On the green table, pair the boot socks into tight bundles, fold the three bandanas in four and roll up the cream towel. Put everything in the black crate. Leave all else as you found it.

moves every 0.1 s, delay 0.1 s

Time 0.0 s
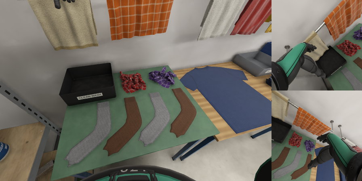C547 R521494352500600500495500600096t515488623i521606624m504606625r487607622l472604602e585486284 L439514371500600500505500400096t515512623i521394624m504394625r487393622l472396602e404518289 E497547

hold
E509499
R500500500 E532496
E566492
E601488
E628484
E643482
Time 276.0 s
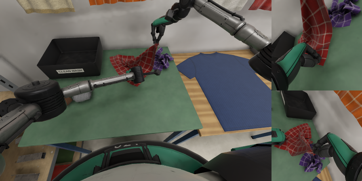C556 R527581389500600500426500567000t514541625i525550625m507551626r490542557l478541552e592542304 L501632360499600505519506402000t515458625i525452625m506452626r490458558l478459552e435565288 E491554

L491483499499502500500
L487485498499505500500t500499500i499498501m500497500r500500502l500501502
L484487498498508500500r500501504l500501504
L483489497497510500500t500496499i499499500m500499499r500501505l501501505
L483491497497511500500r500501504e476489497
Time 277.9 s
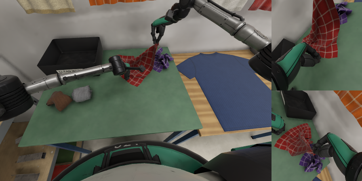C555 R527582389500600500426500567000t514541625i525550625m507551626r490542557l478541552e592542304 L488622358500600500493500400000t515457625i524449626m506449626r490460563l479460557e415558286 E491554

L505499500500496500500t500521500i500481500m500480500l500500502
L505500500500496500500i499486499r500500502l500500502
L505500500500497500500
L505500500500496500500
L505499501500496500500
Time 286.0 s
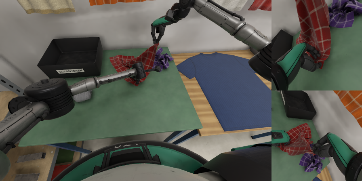C555 R527581389500600500426500567000t514541625i525550625m507551626r490542557l478541552e592542305 L502635364500600501522501402018t515473625i524440625m506440625r491460566l479461560e441564290 E491554

Lt500494500i500505500m500505500
Lt500493500i500505500m500505500
L498505500t501492499i499505500m500505500
Lt501492499i499506500m500505500
L498504500t501492499i500506499m500505500
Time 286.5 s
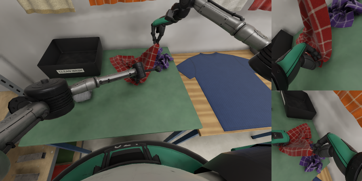C555 R527581389500600500426500567000t514541625i525550625m507551626r490542557l478541552e592542305 L502635364500600500522500402004t515467625i524448626m506448625r491460566l479461560e441564290 E491554

Lt500494500i500505499m500505500
Lt500497499i500503499m500502499
L499505499t500492498i498505499m500504498r500500499l500500499
Lt500488496i498506497m499506497r500500497l500500497
L499504499i498506498l501500497
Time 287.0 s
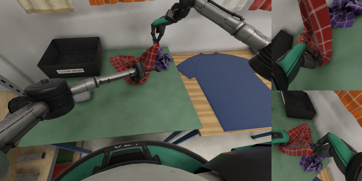C555 R527581389500600500426500567000t514541625i525550625m507551626r490542557l478541552e592542304 L502635364500600500522501402000t515465625i525450626m507450626r491460565l479461559e441564290 E491554

Lr500500497
Lr499500497l501499498
Ll500500498
L499505499t501488497r500500497l500500498
Lr500499497l500500498
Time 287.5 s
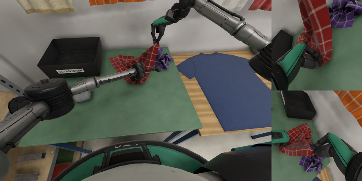C555 R527581389500600500426500567000t514541625i525550625m507551626r490542557l478541552e592542304 L502635364500600500522500402000t515465625i525451625m506451626r490460561l479460555e441564289 E491554

L499504499l500499498
hold
Lr500499499l500499499
Ll500499499
Lr500499499
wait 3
L499505499
hold
hold
L499504499
hold
hold
L497499498500501500500
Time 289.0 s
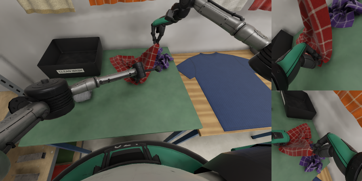C555 R527581389500600500426500567000t514541625i525550625m507551626r490542557l478541552e592542304 L502635364500600500522500402000t515465625i525451625m506450626r490458557l478459552e441564289 E491554

R500499499 L495492497499503500500
R499498498 L493483497500504500500
R499496497 L493476497500506500500
R500495495500501500500 L491472496500507500500
R501494493 L488471495500508500500
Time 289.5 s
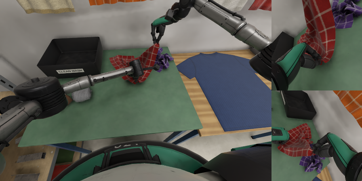C556 R527581388500600500426500567000t514541625i525550625m507551626r490542557l478541552e592541304 L500629362500600500516500401000t515465625i525451625m506450626r490458557l478459552e435563289 E491554

R501493491501501500500 L486472494500509500500e472486500
R502492489501501501500 L485472494501510500500e471485498
R504490487501502501500 L483473494501510500500e470486496
R506489486501502501500 L482473493501510500500e470487494
R505489485501502502500 L482473493502510500500
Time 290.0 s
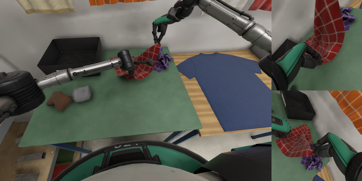C555 R528577384499600501427498569000t515541625i525550625m507551626r490542557l478541552e597541301 L493615360500600502501502400000t515465625i525451625m506450626r490458557l478459552e421556289 E491554

R505488485501502502500 L482473493502510500500
R505488484501502502500 L482474493502510500500
R505488484502502502500 L483474494502509500500
R503488484502502502500 L484473494502508499500
R502488484502501502500 L485472493502508499500
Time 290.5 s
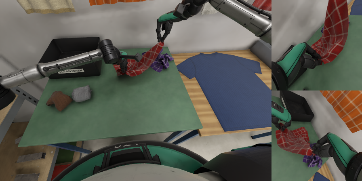C555 R531571376496600505430494571000t515541625i525550625m507551626r490542557l478541552e605539295 L484602357500600506484506402000t515465625i525451625m506450626r490458557l478459552e407550284 E491554

R501488485501501502500 L486472493503508499500e479484489
R500488486501501502500 L487471494503507500500
R500488487502501502500 L487471494502507500500
R499488487502501502500 L488470494502507499500
R499488487502501502500 L489470494502506499500
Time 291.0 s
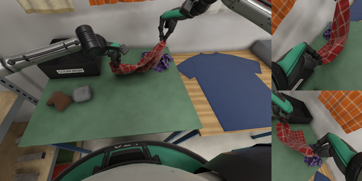C555 R531565369493599508432489572000t515540625i525550625m507551626r490542557l478541552e610537290 L477587354502599511471511405000t515465625i524451625m506450626r490458557l478459552e397543278 E491554

R499487487502501502500 L489470494503506499500
R500488487502501502500 L489470493503506499500
R500488486502501503500 L489470493503506498500
R499487486503501503500 L490469494503505498500
R499487487503501503500 L491470494503505498500
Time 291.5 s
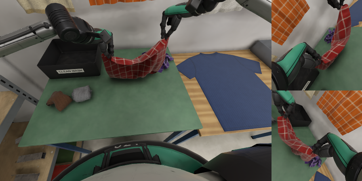C555 R531559363489599512434484573000t515540625i525550625m507551626r490542557l478541552e614535285 L472572351506599516461517409000t515465625i524451625m506450626r490458557l478459552e389538272 E491554

R499487487503501502500 L492469494503505498500e490487489
R499488487502501502500 L492470495503505498500
R499488488502501502500 L492473495503504499500
R499490490502500503500 L494476495503503499500
R500492493502500502500 L496481496502502499500
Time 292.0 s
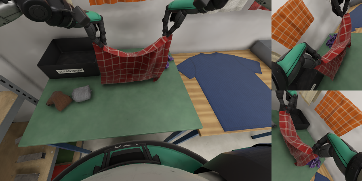C555 R530553356485597517436477574000t515540625i525550625m507551625r490542557l478541552e617533280 L467557348510597521455523414000t515465625i524451625m506451626r490458557l478459552e384532266 E491554

R500494495 L497487498501501499500
L498493499
R500499499
hold
hold
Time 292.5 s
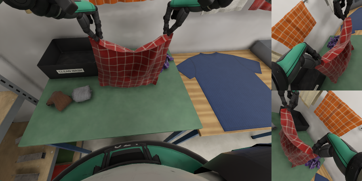C555 R530550354484597519437475573000t515540625i525550625m507551625r490542557l478541552e619532278 L466551347512597522453525415000t515465625i524451625m506451626r490458557l478459552e383531265 E491554

hold
hold
hold
hold
hold
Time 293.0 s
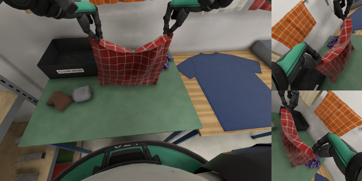C555 R530550354484597519437475573000t515540625i525550625m507551625r490542557l478541552e619532278 L466551347512597522453525415000t515465625i524451625m506451626r490458557l478459552e383531265 E491554

hold
hold
hold
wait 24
B492498496
B478494490
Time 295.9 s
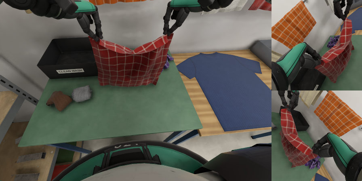C555 R530550354484597519437475573000t515541625i525550626m507551625r490542557l478541552e619532278 L466551347512597522453525415000t515465625i524451625m506451626r490458557l478459552e383531265 E491554

B465490485
B461489484
B466491485
L501499498501500500500 B480495491
R495502507500500500500
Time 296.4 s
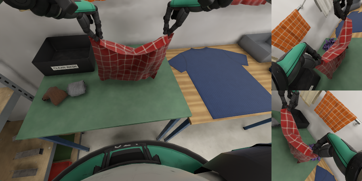C555 R530550354483597520437474573000t515541625i525550626m507551625r490542557l478541552e617532280 L466550348512597523453526415000t515465625i524451625m506451626r490458557l478459552e382531267 E491554

hold
hold
hold
hold
hold
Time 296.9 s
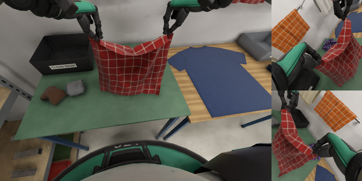C556 R530551354484597519437475573000t515541625i525550626m507551625r490542557l478541552e620532276 L466552347512597522453525415000t515465625i524451625m506451626r490458557l478459552e384531263 E491554

L500499499
hold
hold
hold
hold
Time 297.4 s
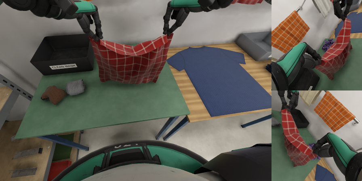C556 R530550354483597520437474573000t515541625i525550626m507551625r490542557l478541552e619532277 L466551347512597523453526415000t515465625i524451625m506451626r490458557l478459552e383531264 E491554

hold
hold
hold
hold
hold
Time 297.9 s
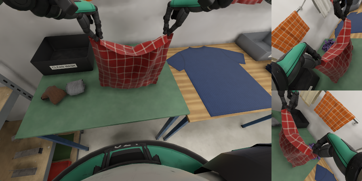C555 R530550354483597520437474573000t515541625i525550626m507551625r490542557l478541552e619532278 L466551347512597523453526415000t515465625i524451625m506451626r490458557l478459552e383531265 E491554

hold
hold
hold
hold
hold
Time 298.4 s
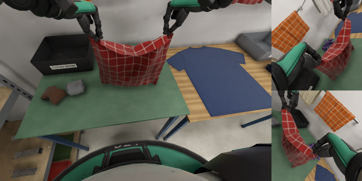C555 R530550354483597520437474573000t515541625i525550626m507551625r490542557l478541552e619532278 L466551347512597523453526415000t515465625i524451625m506451626r490458557l478459552e383531265 E491554

hold
hold
hold
hold
hold
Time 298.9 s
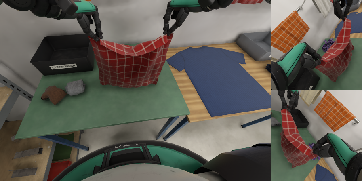C555 R530550354483597520437474573000t515541625i525550626m507551625r490542557l478541552e619532278 L466551347512597523453526415000t515465625i524451625m506451626r490458557l478459552e383531265 E491554

hold
hold
hold
hold
hold
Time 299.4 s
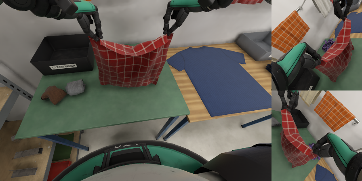C556 R530550354483597520437474573000t515541625i525550626m507551625r490542557l478541552e619532278 L466551347512597523453526415000t515465625i524451625m506451626r490458557l478459552e383531265 E491554

hold
hold
hold
hold
hold
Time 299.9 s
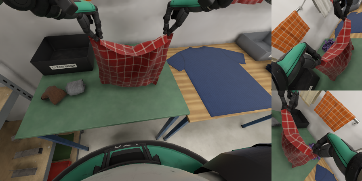C555 R530550354483597520437474573000t515541625i525550626m507551625r490542557l478541552e619532278 L466551347512597523453526415000t515465625i524451625m506451626r490458557l478459552e383531265 E491554

hold
hold
hold
hold
hold
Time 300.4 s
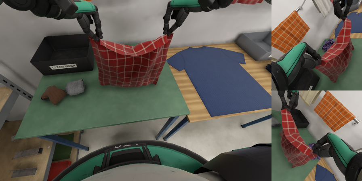C555 R530550354483597520437474573000t515541625i525550626m507551625r490542557l478541552e619532278 L466551347512597523453526415000t515465625i524451625m506451626r490458557l478459552e383531265 E491554

hold
hold
R499498498499500499500 L498497497499500501500
R497496495498499498500 L495495493498499501500
R495493492497498498500 L492493489497499502500
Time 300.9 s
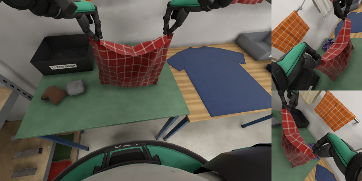C556 R530550354484597519436475573000t515541625i525550626m507551625r490542557l478541552e618532278 L466551347511597522453525415000t515465625i524451625m506451626r490458557l478459552e383531264 E491554

R494492489497498497500 L490492485496498502500
R493492486496498496500 L489490482495498502500
R493492484495498496500 L489490480494498502500
R494493483495498496500 L490492479494499503500
R495494482495499496500 L491494478494499503500
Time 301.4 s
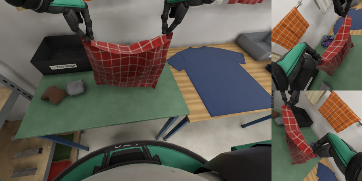C555 R527546347489599512433484572000t515541625i525550626m507551625r490542557l478541552e617531281 L460547338508599515455517412000t515465625i524451625m506451626r490458557l478459552e381528261 E491554

R496496480496499496500 L494496477495499503500
R497498478496499497500 L496497476495499503500
R498500477496500497500 L498499475495500502500
R499501477496500497500 L499500475495500502500
R499502476496500497500 L499502475496500502500
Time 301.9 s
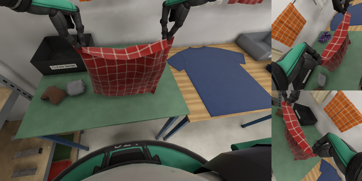C555 R526545336495600505431493572000t515541625i525550626m507551625r490542557l478541552e616530282 L458545326503600506456507411000t514465625i524451625m506451626r490458557l478459552e378526256 E491554

R500503476497500497500 L500503476496500502500
R500504478497500497500 L500504478496500502500
R501504481 L500504481
R501503485 L500503486498500501500
R501502490499500499500 L500502491
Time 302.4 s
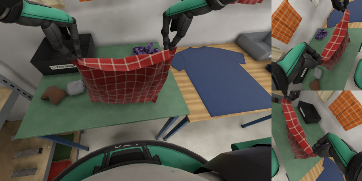C555 R526547325499600501431499572000t515541625i525550626m507551626r490542557l478541552e617529280 L457547315500600501456501410000t514465625i524451625m506451626r490458557l478459552e376525251 E491554

R500501495 L500501495
hold
hold
R500500500
hold
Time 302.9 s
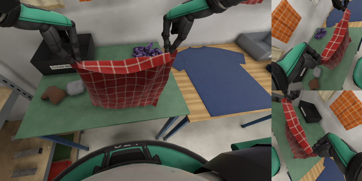C556 R526547323500600500431500572000t515541625i525550626m507551626r490542557l478541552e618529279 L457548313500600500456500410000t514465625i524451625m506451626r490458557l478459552e376525250 E491554

hold
hold
R500500499
L501499500
hold
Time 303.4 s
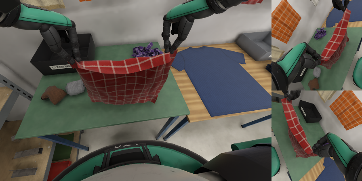C555 R526548323500600500431500572000t515541625i525550626m507551626r490542557l478541552e618529279 L457548313500600500456500410000t514465625i524451625m506451626r490458557l478459552e376525250 E491554

hold
L500500499
hold
hold
R499503502 L499503502
